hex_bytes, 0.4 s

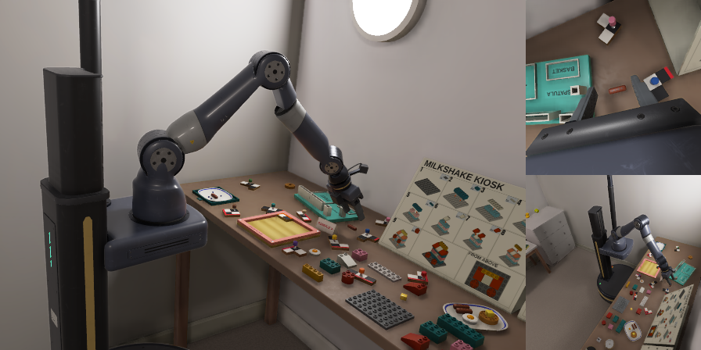R 340 551 1436, 47 83 28, 53 -1 -85, 60. Base. Camera 609, 2 30 95, 100 -8 0

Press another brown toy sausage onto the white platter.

7948028CE8008008008F2800800800
